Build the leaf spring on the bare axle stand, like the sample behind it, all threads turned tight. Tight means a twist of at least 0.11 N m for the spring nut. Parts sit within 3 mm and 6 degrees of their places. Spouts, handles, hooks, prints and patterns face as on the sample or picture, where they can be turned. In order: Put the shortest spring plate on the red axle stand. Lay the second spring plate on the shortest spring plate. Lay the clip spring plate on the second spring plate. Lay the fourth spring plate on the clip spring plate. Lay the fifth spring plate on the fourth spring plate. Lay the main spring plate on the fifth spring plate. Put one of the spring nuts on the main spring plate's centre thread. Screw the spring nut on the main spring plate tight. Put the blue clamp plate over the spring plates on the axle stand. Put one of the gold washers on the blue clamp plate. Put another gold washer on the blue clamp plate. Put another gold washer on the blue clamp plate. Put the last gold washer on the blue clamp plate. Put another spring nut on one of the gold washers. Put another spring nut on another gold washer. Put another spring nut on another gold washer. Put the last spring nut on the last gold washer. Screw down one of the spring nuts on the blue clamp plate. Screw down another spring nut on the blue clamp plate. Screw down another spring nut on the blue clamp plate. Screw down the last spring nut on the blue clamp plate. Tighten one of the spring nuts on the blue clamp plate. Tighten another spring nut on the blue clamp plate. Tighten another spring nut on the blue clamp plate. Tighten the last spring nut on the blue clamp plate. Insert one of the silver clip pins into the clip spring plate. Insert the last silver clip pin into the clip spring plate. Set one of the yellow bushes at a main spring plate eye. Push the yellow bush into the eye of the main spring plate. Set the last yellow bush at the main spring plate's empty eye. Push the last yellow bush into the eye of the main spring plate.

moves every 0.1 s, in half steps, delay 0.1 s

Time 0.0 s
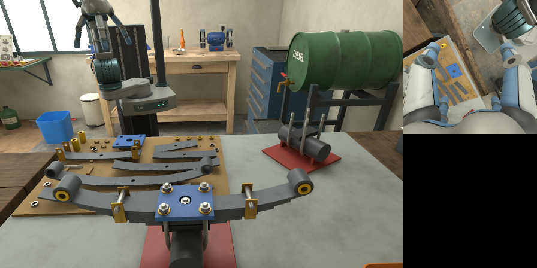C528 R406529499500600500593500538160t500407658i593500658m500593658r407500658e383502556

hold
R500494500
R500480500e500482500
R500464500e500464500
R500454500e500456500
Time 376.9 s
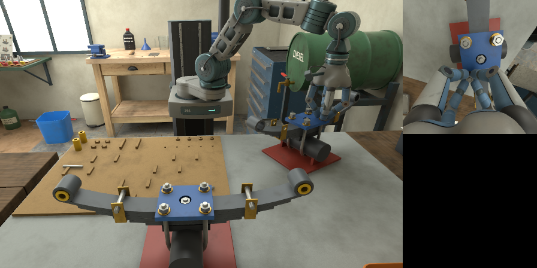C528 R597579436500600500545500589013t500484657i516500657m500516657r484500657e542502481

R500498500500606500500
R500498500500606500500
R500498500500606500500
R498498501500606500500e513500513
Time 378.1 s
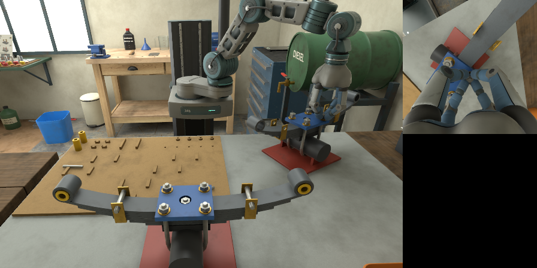C528 R598579436500600500530500405013t500484657i516500657m500516657r484500657e547502487

R498498501500604500500
R498498501500606500500
R498498501500606500500
R498498501500606500500e512506511
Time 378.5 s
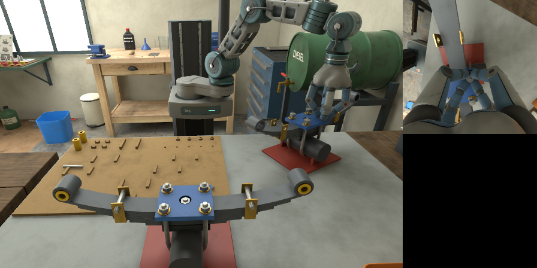C528 R597579436500600500454500411013t500484657i516500657m500516657r484500657e549503488

R498498501500606500500
R498498501500606500500
R498498501500606500500
R498498501500606500500
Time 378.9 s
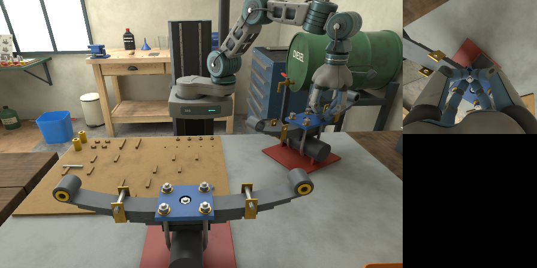C528 R597579435500600500405500470013t500484657i516500657m500516657r484500657e551504490

R498498501500606500500
R498498501500606500500
R498498501500600500500
R498498501500562500500
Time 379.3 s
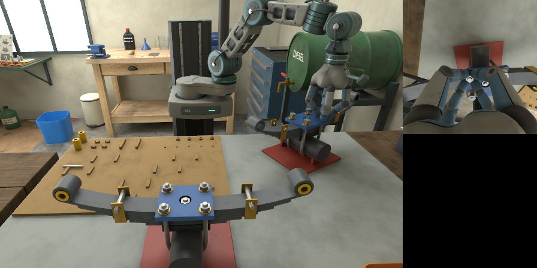C528 R597579435500600500411500546013t500484657i516500657m500516657r484500657e552505491

R500498500500522500500
hold
Rt500507496i487500493m500490494r513500493
Rt500506498i490500495m500492496r511500495
R498498501500500500500
Rt500503499i495500498m500496498r506500498
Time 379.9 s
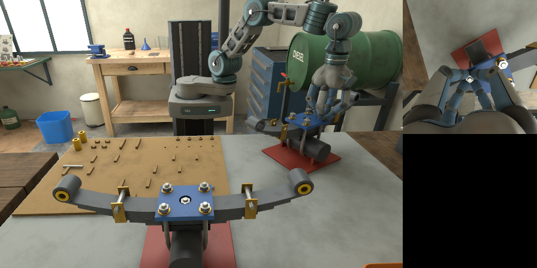C528 R597579435500600500427500569013t500484658i516500657m500516657r484500657e552505491

R500498500500498500500t500500499i499500500m500499500r501500500
R500500500500494500500t500498499i502500500m500502500r498500499
R500500500500490500500t500496500i504500500m500504500r496500500
R500500500500478500500r496500499
R498500501500460500500
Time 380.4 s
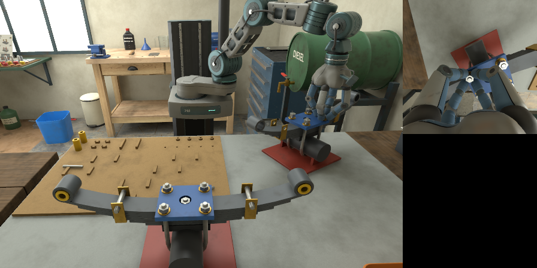C528 R597579435500600500425500566018t500481657i518500658m500519657r481500657e552505491

R498500501500436500500t500498500i502500500
R500500500500412500500i502500500m500501500r499500500e499500498
R500500500500396500500
R500500500500388500500
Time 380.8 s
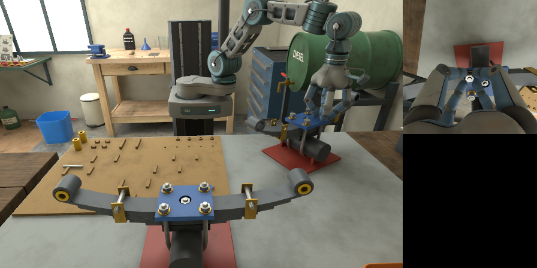C528 R597579435500600500403500526023t500479658i521500658m500521657r479500657e551505491

R499498498500388500500
R497498499500390500500
R498500501500388500500
R500500500500388500500
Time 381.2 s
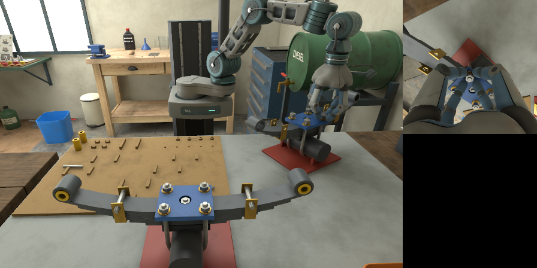C528 R597579436500600500415500447024t500478658i522500658m500521657r478500657e550504489

R500500500500388500500
R500500500500390500500
R500498500500390500500e497498495
R500500500500388500500
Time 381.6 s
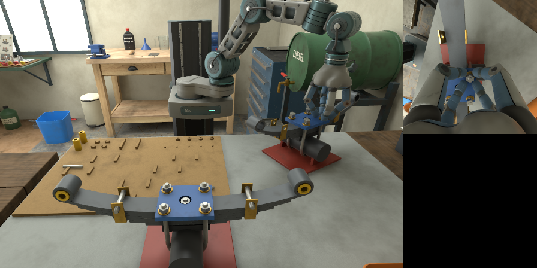C528 R597579436500600500482500402024t500478658i522500658m500521657r478500657e548503488

R500500500500388500500
R497500499500388500500
R500500500500390500500
R501500502500390500500
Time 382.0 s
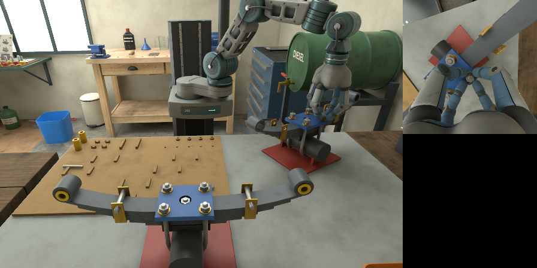C528 R597579435500600500568500427024t500478658i522500658m500521657r478500657e546502486

R500500500501388502500
R497500499500388500500
R500500500500388500500
R500498500500390500500
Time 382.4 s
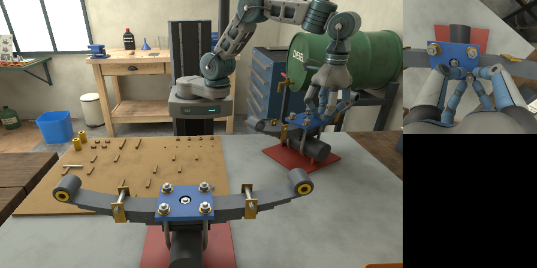C528 R597579436500600500600500491024t500478658i522500658m500521657r478500657e545502484

R500500500500390500500
R499500498500388500500
R500500500500388500500e497502495
R500500500500388500500
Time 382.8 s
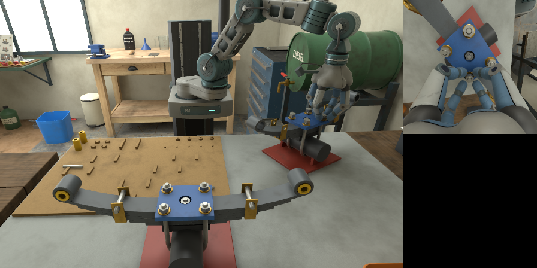C528 R597579435500600500574500567024t500478658i522500658m500521657r478500657e543503482

R501500502500390500500
R498498501500390500500
R497498499499388498500
R500500500499388498500
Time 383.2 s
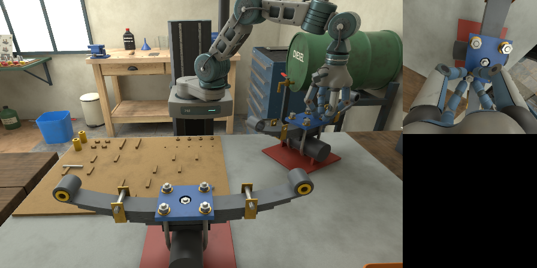C528 R597579436500600500501500600024t500478658i522500658m500521657r478500657e542503480

R500500500500414500500
R500500500500458500500
hold
hold
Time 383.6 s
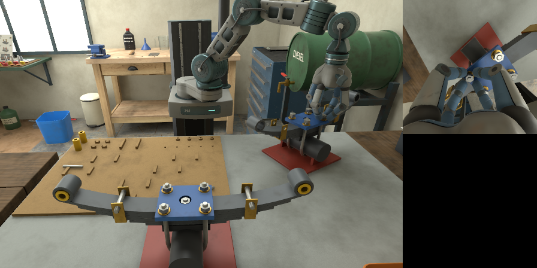C528 R597579436500600500444500583024t500478658i522500658m500521657r478500657e540504479

R500500500500504500500t500505500i494500500m500496501r504500501
R500500500500510500500
R500500500500526500500t500505500m500496500r505500500
R500500500500544500500i499500500m500497500
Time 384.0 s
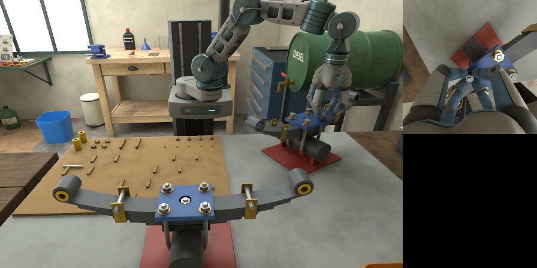C528 R597579436500600500447500585019t500481658i519500658m500519658r481500658e540503479

R500500500500570500500t500503498i494500497m500495497r506500497
R498500501500594500500t500506496i488500493m500490494r511500494
R498500501500606500500t500509495i484500491m500486492r515500492
R500498500500610500500r513500493
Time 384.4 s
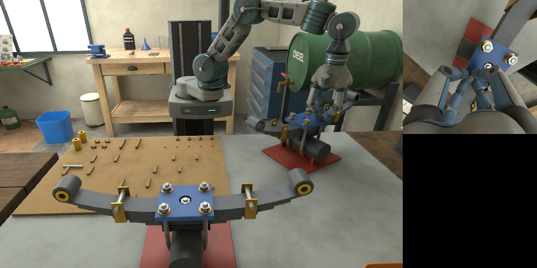C528 R597579436500600500493500600014t500483657i517500657m500516657r483500657e541503480

R500498500502610499500i486500493m500488494e512498511
R498498501502608499500
R498498501501608502500
R498498501501608502500
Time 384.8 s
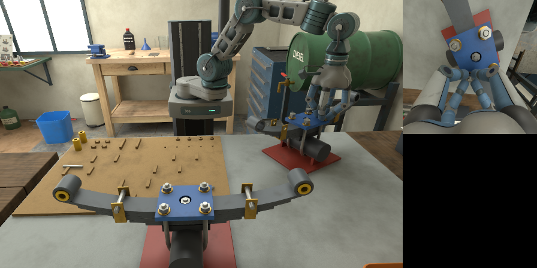C528 R598579436501600500568499574013t500484657i516500657m500516656r484500657e543502482

R498498501500608500500
R498498501500608500500
R498498501500608500500
R498498501501610502500
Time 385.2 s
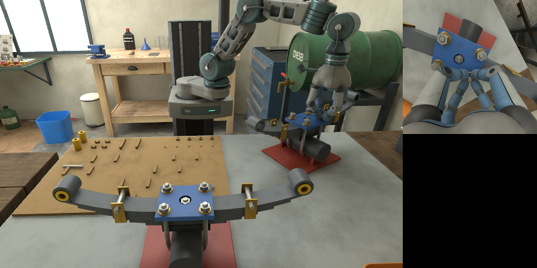C528 R597579436500600500600500502013t500484656i516500657m500516656r484500657e545502484

R498498501500610500500
R498498501500608500500
R498498501500608500500
R498498501500608500500
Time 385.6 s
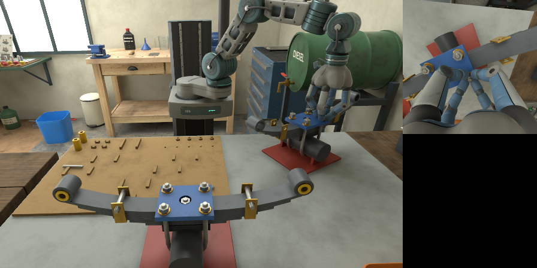C528 R597579436500600500571500429013t500484656i516500657m500516656r484500657e546502486

R498498501500608500500
R498498501500608500500
R498498501500610500500
R498498501500610500500e512504511
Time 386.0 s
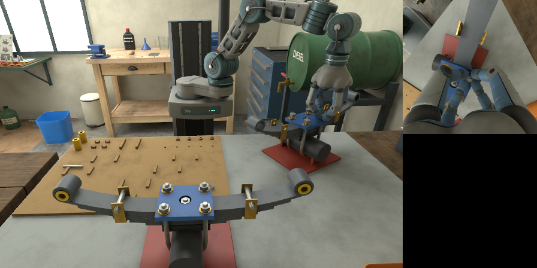C528 R597579435500600500498500400013t500484656i516500657m500516656r484500657e548503487

R498498501500608500500
R500498500500608500500
R498498501500608500500
R498498501500608500500
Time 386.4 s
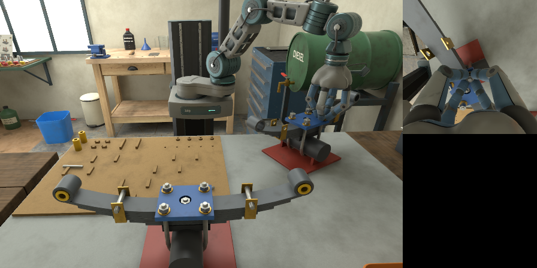C528 R597579435500600500427500432013t500484656i516500657m500516656r484500657e550504489

R500498500500608500500
R500498500500610500500
R498498501500610500500
R498498501500600500500
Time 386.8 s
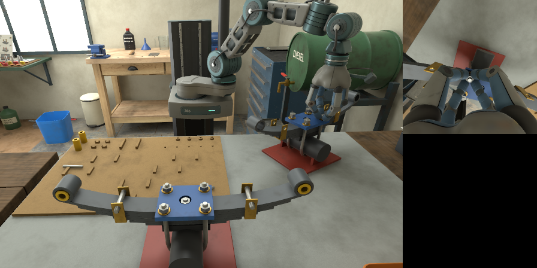C528 R597579436500600501401500517013t500484656i516500657m500516656r484500657e551505490

R500498500500564500500
hold
Rt500507497i488500494m501490495r510500495
Rt500505497i490500495m501492496r507500496
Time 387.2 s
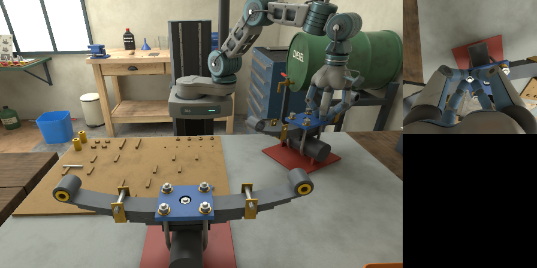C528 R597580436500600501415500552013t500484657i516500657m500516656r484500657e552505491

Rm501492496
Rm501492496
R498496501m501492496
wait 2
Rt500504498i493500496m501494497r506500497
R500496500500498500500t500501499i498500499m500498499r502500499
R500496500500494500500t500499500i501500500m500501500r499500500
R500496500500486500500t500497500i503500500m500503500r497500500
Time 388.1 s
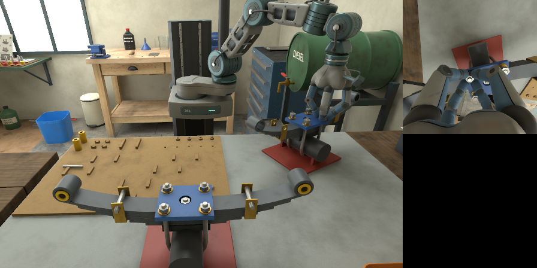C528 R597579436500600501414500551014t500483656i517500657m500516657r483500657e552505491

R500498500500468500500
R498500501500448500500
R498500501500424500500i502500500m500502500r499500500e499498503
R500500500500404500500i502500500r499500500
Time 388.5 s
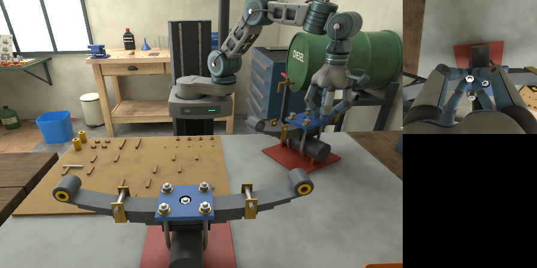C528 R597579436500600500405500530020t500480656i519500657m500519657r480500657e551505490

R501500502500394500500t500499501m500502501r498500501
R499500498500394500500t500498501
R497500499500394500500i501500500
R498500501500392500500m500501500
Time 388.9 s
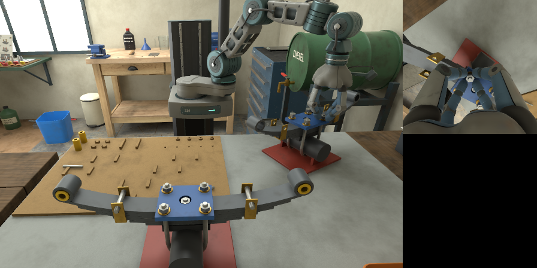C528 R597579436500600500409500458022t500479657i521500657m500521657r479500657e551504490

R500498500502392499500
R500500500502392499500
R499500498500392500500
R500500500499392498500
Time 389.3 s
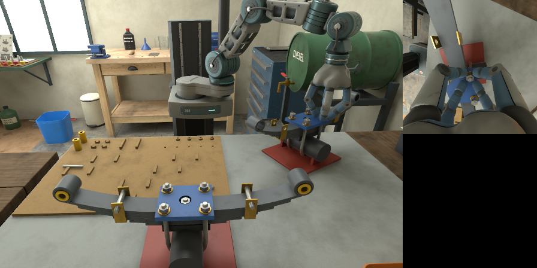C528 R597579436500600500467500406024t500478657i522500657m500522657r479500657e549503488

R500500500500394500500e495500496
R498500501500394500500
R501498502500392500500
R500498500500392500500
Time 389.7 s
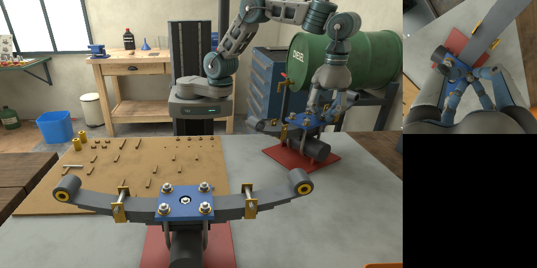C528 R597579436500600500545500411024t500478657i522500657m500522657r479500657e547503487

R499500498500394500500
R500500500500394500500
R500500500500392500500
R498500501500392500500
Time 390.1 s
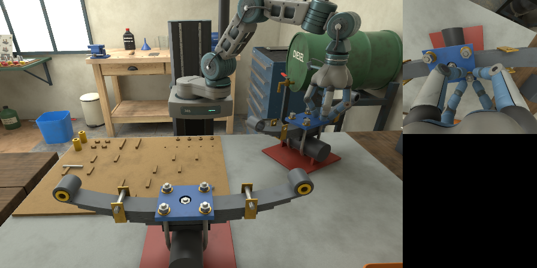C528 R598579436500600500595500469024t500478657i522500657m500522657r479500657e545502484

R500500500500392500500
R500500500500392500500e497500495
R499500498500394500500
R500500500500394500500
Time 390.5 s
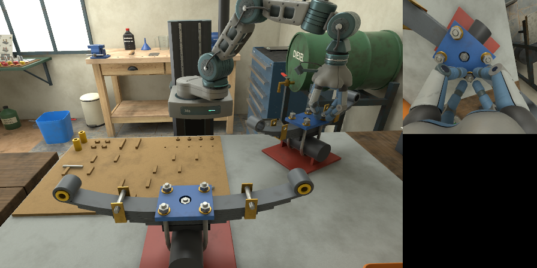C528 R597579436500600500588500547024t500478657i522500657m500522657r479500657e544502483

R500500500500392500500
R498500501500392500500
R498498501500392500500
R500498500499394498500
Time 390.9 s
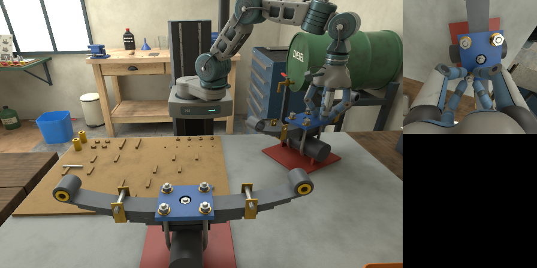C528 R597579436500600500518500598024t500478657i522500657m500522657r479500657e542503480

R500500500499394498500
R500500500500400500500
R500500500500436500500
R499500498500476500500
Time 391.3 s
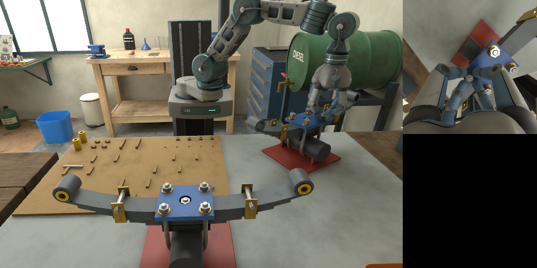C528 R597579436500600500447500585024t500478657i522500657m500522657r479500657e540504479

hold
hold
hold
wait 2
R500502500
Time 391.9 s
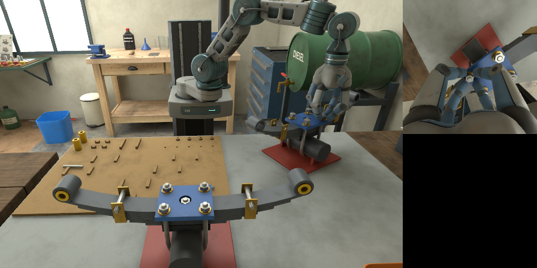C528 R597579436500600500443500582024t500478657i522500657m500522657r479500657e540504479

hold
hold
hold
R498498501500504500500t500505500i496500500m500496500r505500500
R500500500500510500500
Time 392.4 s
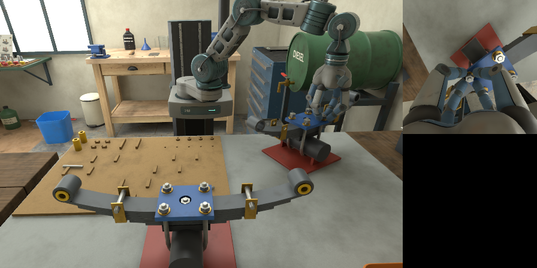C528 R597579436500600500444500583024t500478657i522500657m500522657r479500658e540504479

R500500500500526500500t500505500i496500500m500496500r505500500
R500500500500544500500t500500499i495500500m500495500r505500500
R498500501500570500500t500501500i499500500m500499500r502500500
R498500501500594500500t500505498i494500497m500495497r507500496
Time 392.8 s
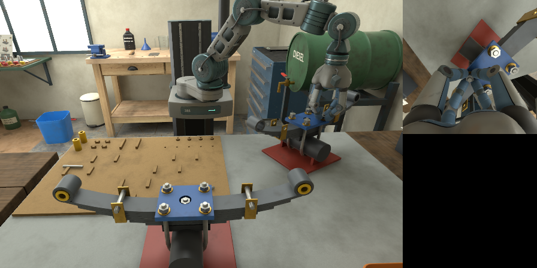C528 R597579436500600500466500594016t500482657i518500658m500517658r483500658e541503479

R500500500500606500500t500509496i489500494m500490494r513500493
R500500500500610500500t500510495i486500492m500486493r517500491
R500500500500610500500m500488493e513496513
R498498501500608500500m500488494
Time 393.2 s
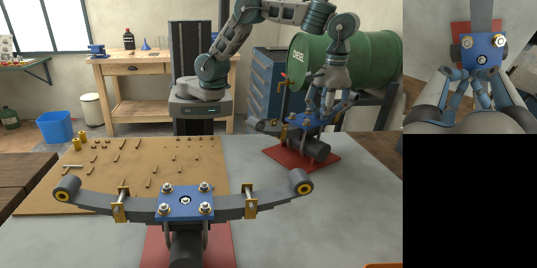C528 R597579436500600500551500586012t500484657i516500657m500515656r484500657e543502481

R498498501500608500500
R497498499500608500500
R497498499501610502500
R498498501503610501500
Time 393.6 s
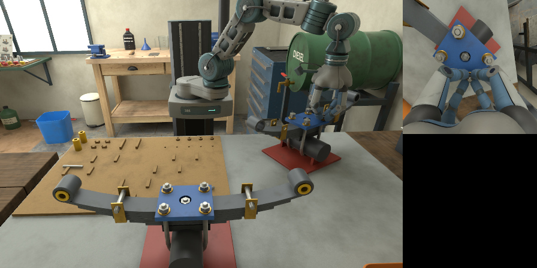C528 R598579436500600500595500533012t500484657i516500656m500516656r484500658e544502483

R498498501500610500500
R498498501500608500500
R498498501500608500500
R498498501500608500500
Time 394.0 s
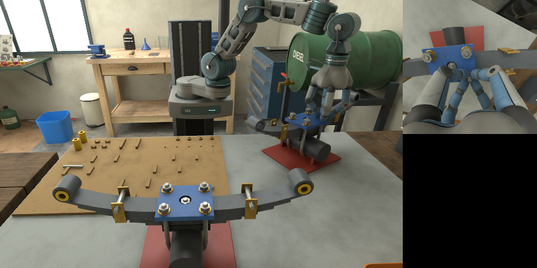C528 R598579436500600500589500454012t500484657i516500656m500516656r484500657e546502485

R498498501500608500500
R498498501500610500500e512504511
R498498501500610500500
R498498501500608500500
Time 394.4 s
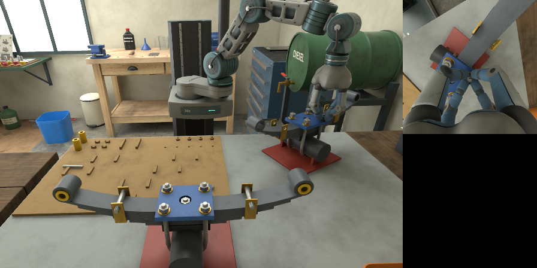C528 R597580435500600500528500404012t500484657i517500657m500516656r484500657e548503487

R498498501500608500500
R498498501500608500500
R498498501500608500500
R498498501500610500500
